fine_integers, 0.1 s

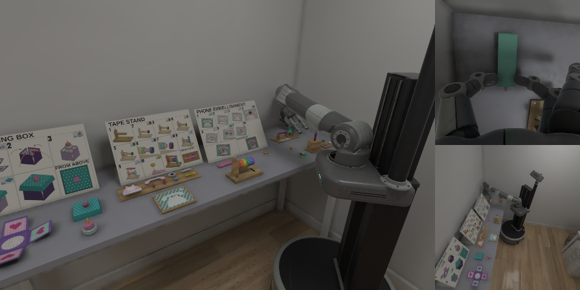R 241 -741 23, -23 -18 -96, -72 70 4, 28, tips 0 -29 158, 30 121 160, 0 23 160, -30 118 163. Base. Camera 370 975 583, 22 -89 -39, -97 -23 -1
24076,-74073,2290,11146,-26223,1145,2797,0,-2874,15805,3034,12128,15998,0,2253,15989,-3034,11798,16292,0,0,0

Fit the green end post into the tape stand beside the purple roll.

24136,-72389,5893,11517,-27234,1668,1320,0,-2423,15652,3034,11432,16584,0,1505,15740,-3034,11595,16441,-1,0,-1
